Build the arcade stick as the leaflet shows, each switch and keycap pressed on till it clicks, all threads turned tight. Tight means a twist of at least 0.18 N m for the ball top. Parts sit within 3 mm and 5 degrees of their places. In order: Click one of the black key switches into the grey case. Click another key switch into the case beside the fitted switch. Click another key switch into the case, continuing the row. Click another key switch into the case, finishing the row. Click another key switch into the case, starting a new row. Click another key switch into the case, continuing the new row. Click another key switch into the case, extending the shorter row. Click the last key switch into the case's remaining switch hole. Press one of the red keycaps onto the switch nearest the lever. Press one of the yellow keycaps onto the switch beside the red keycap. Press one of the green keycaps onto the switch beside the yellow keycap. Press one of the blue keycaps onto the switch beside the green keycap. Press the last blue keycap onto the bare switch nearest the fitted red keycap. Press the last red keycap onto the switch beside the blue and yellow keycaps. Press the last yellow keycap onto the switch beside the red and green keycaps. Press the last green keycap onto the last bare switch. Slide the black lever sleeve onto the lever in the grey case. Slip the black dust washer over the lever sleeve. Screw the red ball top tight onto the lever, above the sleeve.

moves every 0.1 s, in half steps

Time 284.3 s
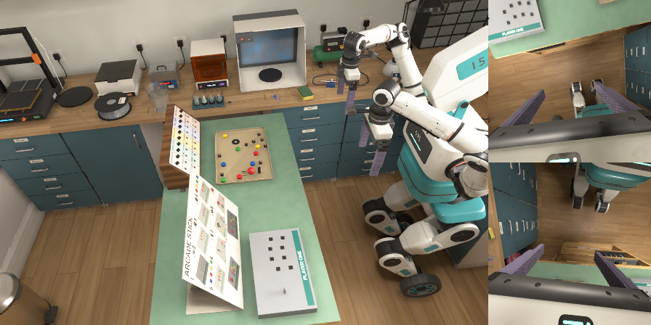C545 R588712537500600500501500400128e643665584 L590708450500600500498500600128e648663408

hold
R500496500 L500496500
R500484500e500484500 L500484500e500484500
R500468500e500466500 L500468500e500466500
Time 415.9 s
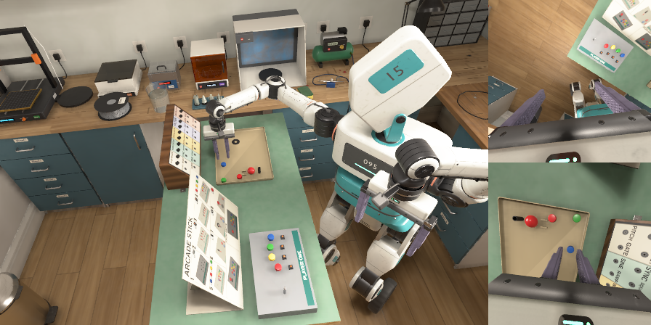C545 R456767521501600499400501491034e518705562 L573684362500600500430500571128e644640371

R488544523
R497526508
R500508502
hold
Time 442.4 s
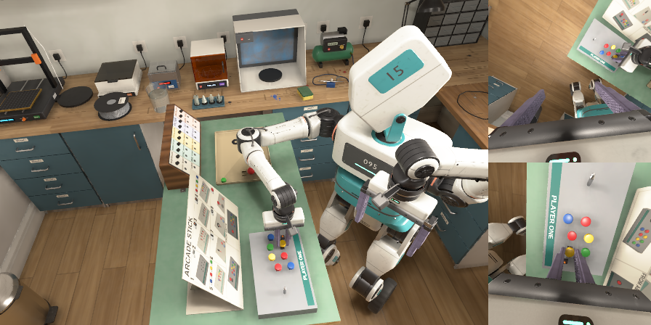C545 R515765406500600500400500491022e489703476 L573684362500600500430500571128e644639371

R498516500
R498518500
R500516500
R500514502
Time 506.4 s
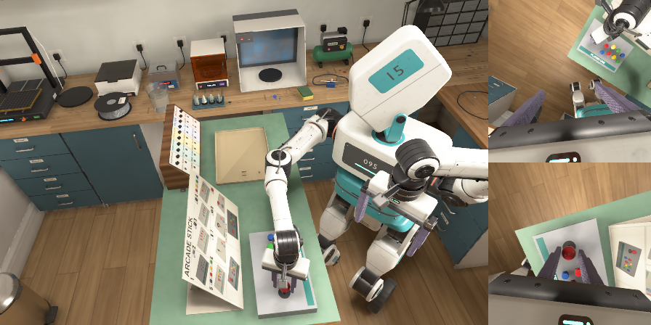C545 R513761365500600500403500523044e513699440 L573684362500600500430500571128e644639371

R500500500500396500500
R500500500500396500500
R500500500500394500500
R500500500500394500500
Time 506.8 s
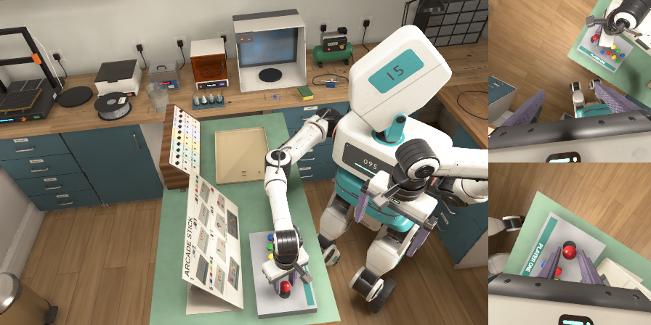C545 R513761365500600500411500455044e513699440 L573684362500600500430500571128e644639371

R500500500500396500500
R500500500500396502500
R500500500500394502500
R500500500502394500500
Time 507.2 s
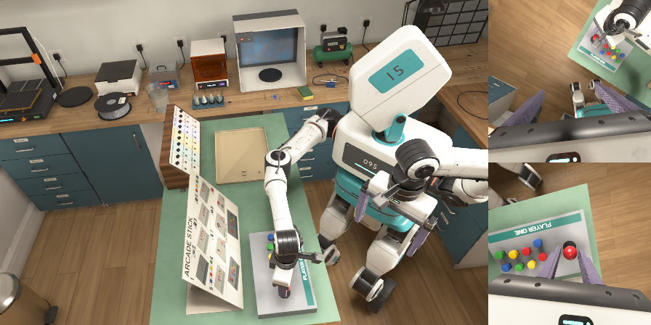C545 R513761365500600499481499402044e513699440 L573684362500600500430500571128e644639371

R500500500502396500500
R500500500500396500500
R500500500500394500500
R500500500500394500500
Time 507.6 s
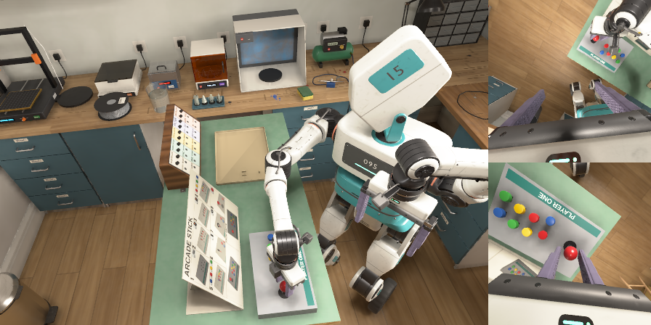C545 R513761365500600500548500413044e513699440 L573684362500600500430500571128e644639371

R502500500500394500500
R500500500500396502500
R500500500500420502500
R500500500500462500500
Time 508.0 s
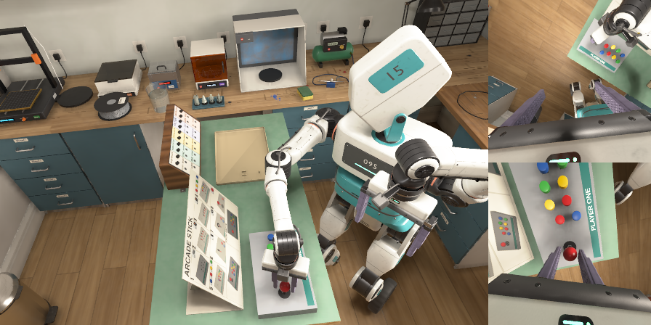C545 R513761365500600500597500477044e513699440 L573684362500600500430500571128e644639371

R500500500500490500500
hold
R500500500500500500460
R500500500500500500460
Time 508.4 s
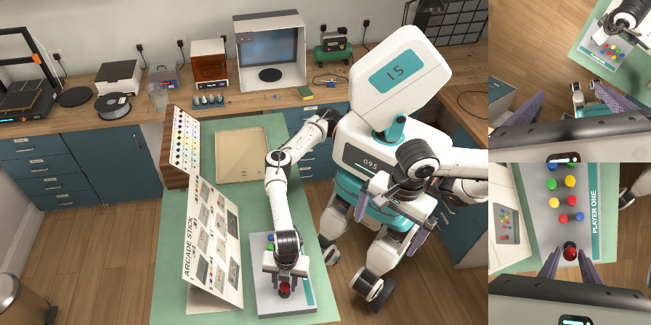C545 R513761365500600500598500482044e513699440 L573684362500600500430500571128e644639371

R500500500500502500460
hold
R498500500500500500490
R498500500500500500490
R498500500500524500490
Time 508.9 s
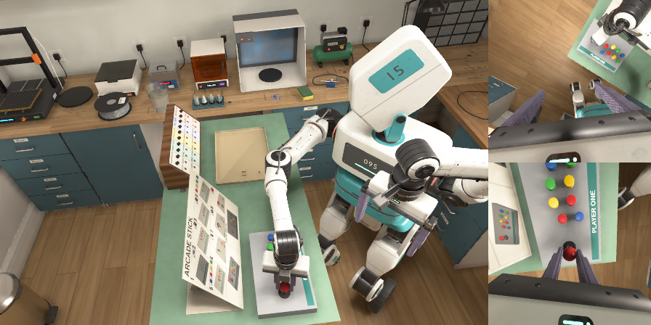C545 R514761365500600500598500481033e513699440 L573684362500600500430500571128e644639371

R498500500500568500500
R498500500500598500500
R496500500500608500500
R496500500500610500500
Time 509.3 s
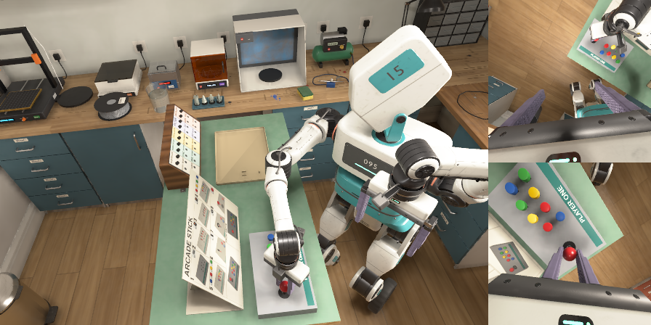C545 R514761364500600500568500427032e513699440 L573684362500600500430500571128e644639371

R496500500500610500500
R496500500500610500500
R496500502500610500500
R494500503500610500500
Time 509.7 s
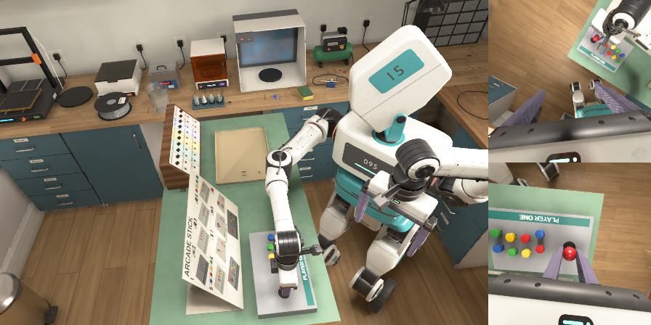C545 R514761364500600500492500400032e513699439 L573685362500600500430500571128e644639371

R494500503500610500500
R494500503500610500500
R494500505500610500500
R494500505500610500500
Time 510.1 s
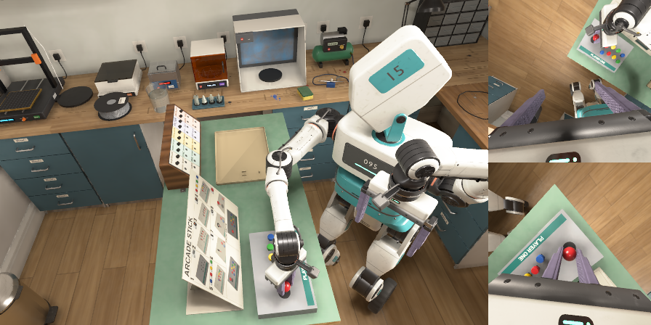C545 R514762364500600500421500438033e513699439 L573685362500600500430500571128e644639371

R496500504500610500500
R497500506502610500500
R497500506502610500500
R497500506502610500500
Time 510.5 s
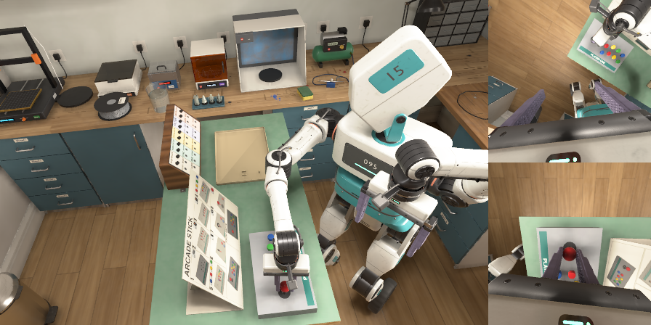C545 R513762364500600499401500516033e513699440 L573685362500600500430500571128e644639371

R499500506502608500500
R499500506502608498500
R499500506500610498500
R499500506500610500500
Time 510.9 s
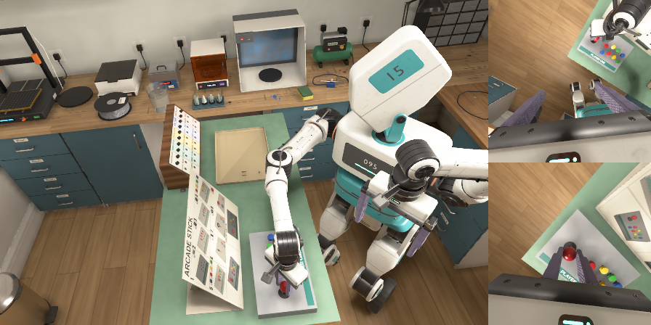C545 R513762364500600500444500583033e513698440 L573685362500600500430500571128e644639371

R500500504500610498500
R500500504500610498500
R500500504500608500500
R500500504500608500500
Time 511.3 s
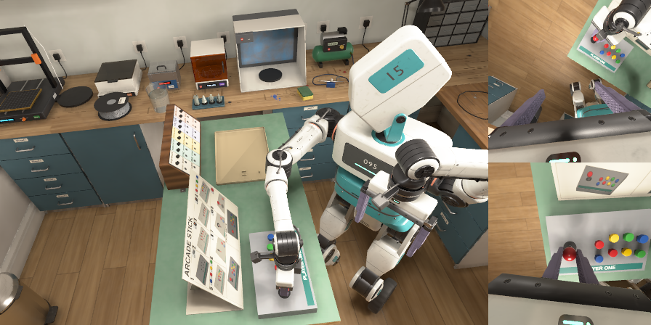C545 R513762364500600500523500597033e513698439 L573685362500600500430500571128e644639371

R500498502500610500500
R500498502500610500500
R500498502500608500500
R500498502500582500500
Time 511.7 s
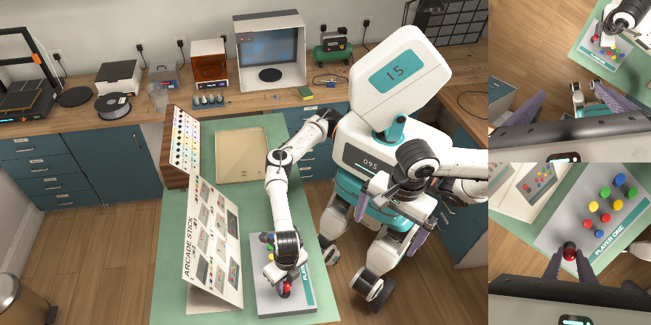C545 R513762365500600500587500549033e513698440 L573685362500600500430500571128e644639371

R498498500500540500500
hold
hold
R498498500500500500512
hold
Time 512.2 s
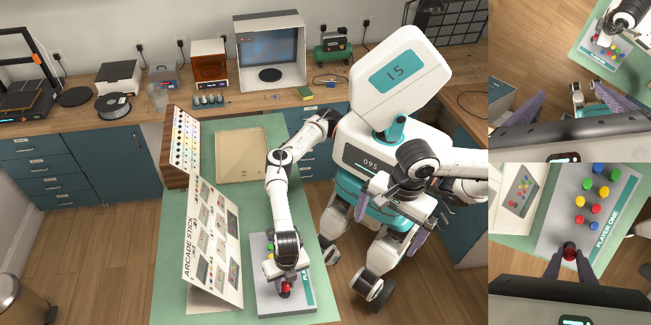C545 R513762365500600500595500532032e513698439 L573684362500600500430500571128e644639371

hold
hold
hold
hold
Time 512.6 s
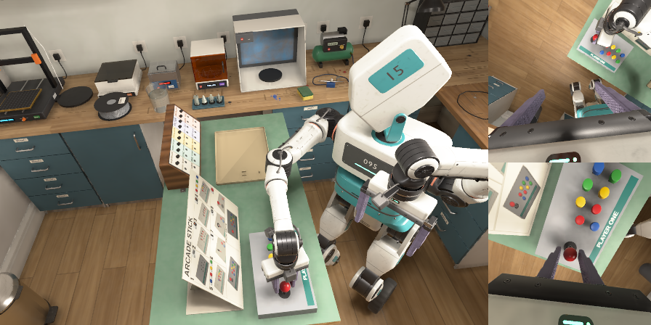C545 R513761365500600500595500532044e513698440 L573684362500600500430500571128e644639371

R502502500500496500500
R502502500500484500500
R500502500500466500500
R500502500500436500500
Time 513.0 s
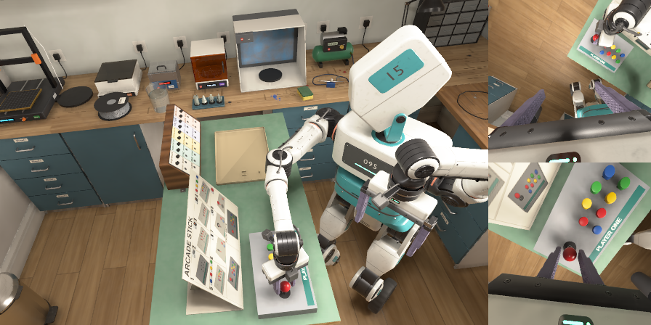C545 R513762365500600500586500550044e513698439 L573684362500600500430500571128e644639371

R500500500500408500500
R500500500500398500500
R500500500500396500500
R500500500500396500500
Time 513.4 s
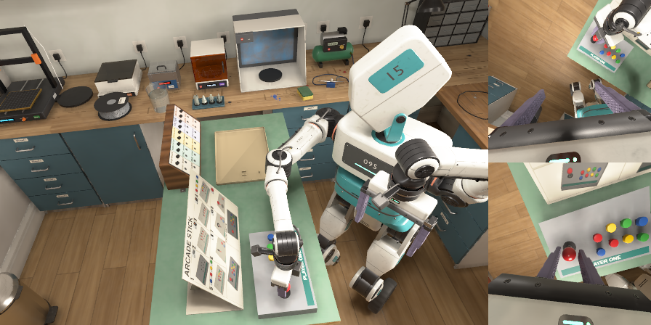C545 R513762365500600500527500596044e513698440 L573684362500600500430500571128e644639371

R500500500500396500500
R500500500500394500500
R500500500500394500500
R500500500500396500500
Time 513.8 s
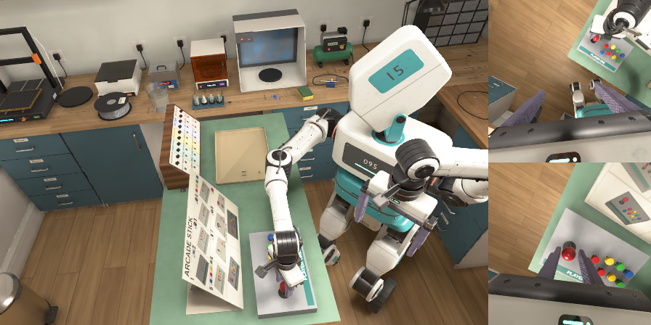C545 R513762365500600500449500586044e513699440 L573684362500600500430500571128e644639371

R500500500500396500500
R500500500500396500500
R500500500500396500500
R500500500500396500500
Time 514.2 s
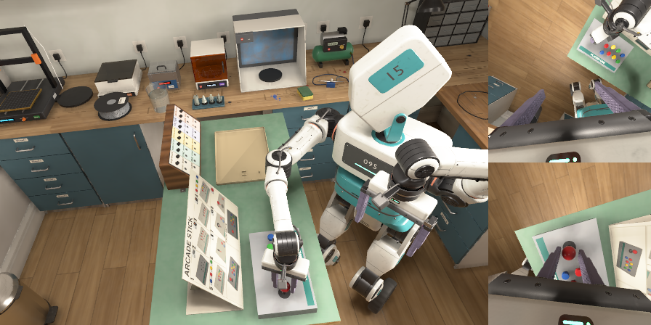C545 R513762365500600500403500524044e513699440 L573684362500600500430500571128e644639371

R500500500500396500500
R500500500500396500500
R500500500500396500500
R500500500500394500500
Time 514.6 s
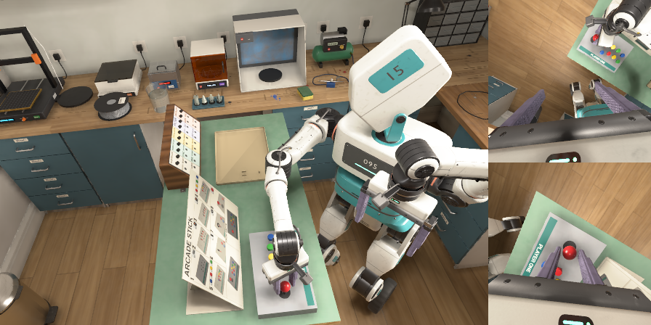C545 R513762365500600500415500447044e513699440 L573684362500600500430500571128e644639371

R500500500500394500500
R500500500500396500500
R500500500500396500500
R500500500500396500500
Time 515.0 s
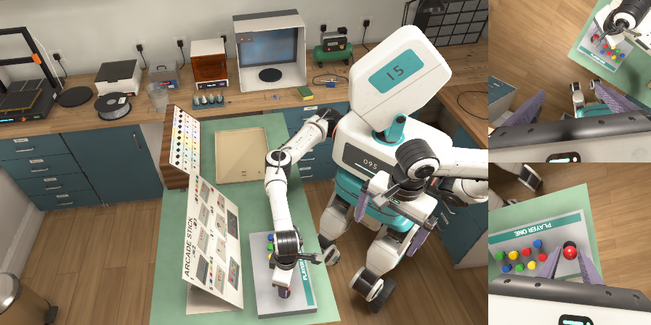C545 R513762365500600500469500405044e513699440 L573684362500600500430500571128e644639371

R500500500500396500500
R500500500500396500500
R500500500500396502500
R498500500500396502500
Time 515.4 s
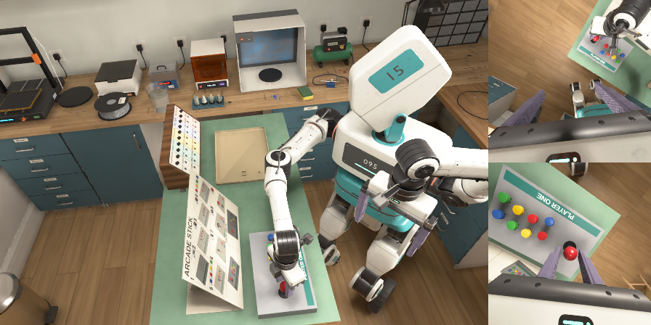C545 R513762365500600500555500417044e513699440 L573684362500600500430500571128e644639371

R500500500502396500500
R500500500502396500500
R502500500500402500500
R500500500500438500500
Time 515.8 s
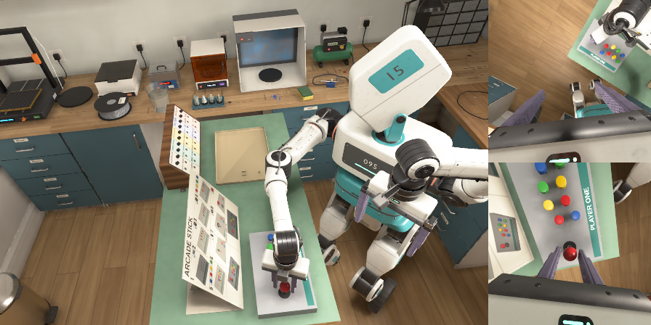C545 R513762365500600500597500475044e513699440 L573684362500600500430500571128e644639371

hold
hold
R502500500500500500460
R500500500500500500460
R500500500500500500460
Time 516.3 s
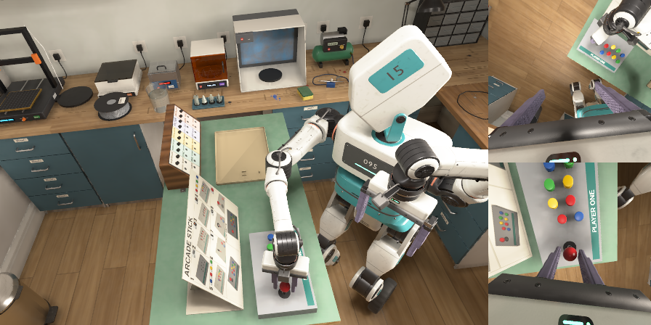C545 R513762365500600500598500479044e513699439 L573684362500600500430500571128e644639371

R500500500500500500462
hold
hold
R498500500500508502500
R498500500500544502500
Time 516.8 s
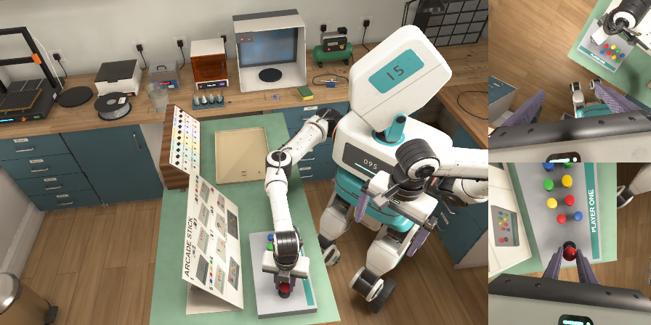C545 R513762365501600500597500477032e513699439 L573684362500600500430500571128e644639371

R498500500500582502500
R498500500500598502500
R496500500500602502500
R496500500500602500500
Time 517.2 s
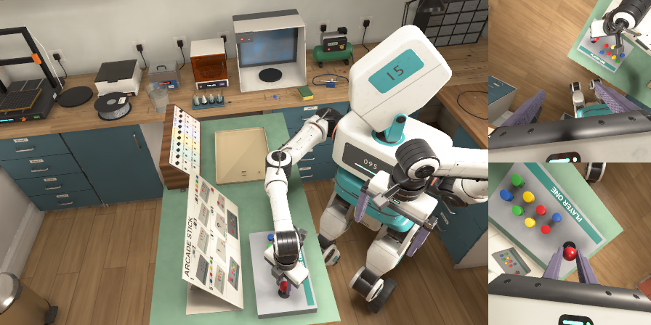C545 R514762364501600500560500420032e513699439 L573684362500600500430500571128e644639371

R496500502500602500500
R496500502500602500500
R496500502500602500500
R496500502500602500500
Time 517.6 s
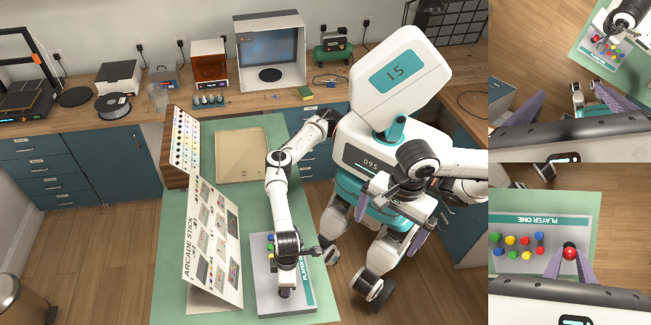C545 R514762364500600500488500401032e513699440 L573685362500600500430500571128e644639371

R496500502500602500500
R496500502500602500500
R496500504500602500500
R496500504500604500500
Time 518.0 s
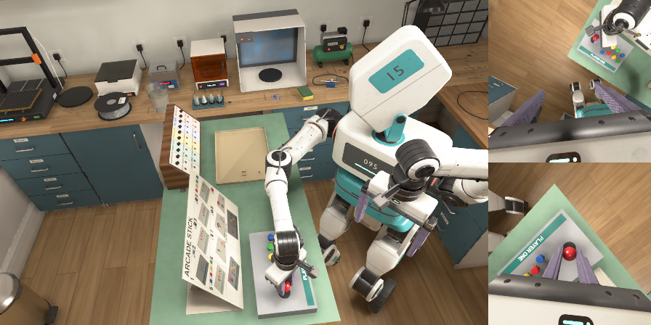C545 R514762364500600499422500438032e513699440 L573685362500600500430500571128e644639371

R496500504502604500500
R496500504502602500500
R496500504502602500500
R497500506502602500500
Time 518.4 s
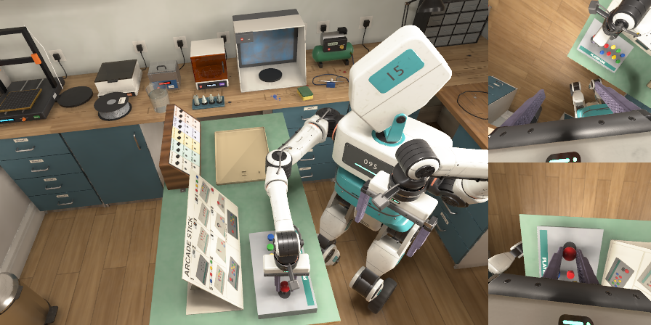C545 R513762364500600499400500501032e513699439 L573685362500600500430500571128e644639371

R499500506500602498500
R499500506500602498500
R498500504500602498500
R498500504500602498500
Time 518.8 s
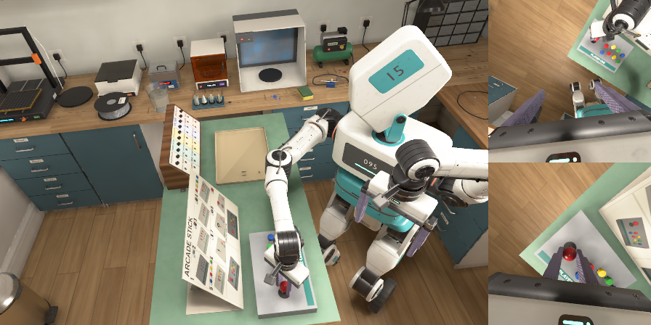C545 R513762364499600500437500577032e513698440 L573685362500600500430500571128e644639371

R500498504500602498500
R500498504500602498500
R500498504500602498500
R500498504498602498500
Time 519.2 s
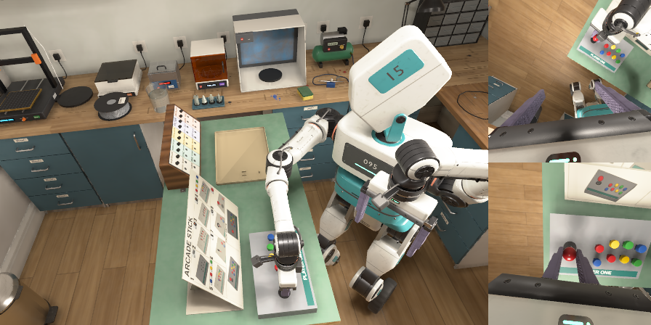C545 R513762364499600501509499600032e514698439 L573685362500600500430500571128e644639371

R500498504498594498500
R500498502498560498500
hold
hold
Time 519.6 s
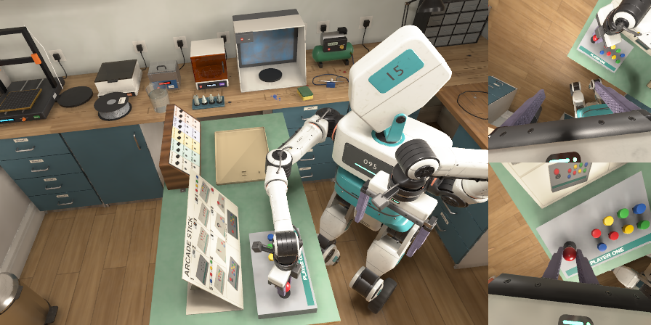C545 R513762364500600500551500586032e513698440 L573685362500600500430500571128e644639371

hold
R500498502500502502528
hold
hold
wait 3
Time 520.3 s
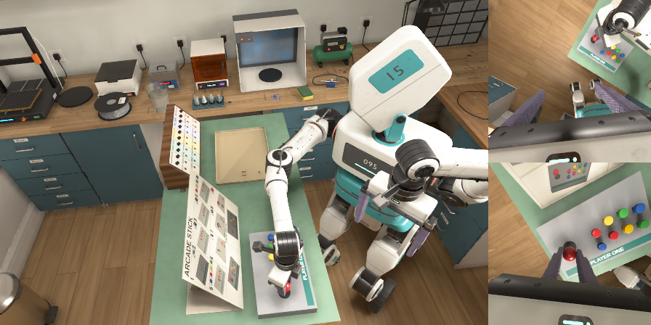C545 R513762364500600500551500586032e513698439 L573685362500600500430500571128e644639371

hold
hold
hold
hold
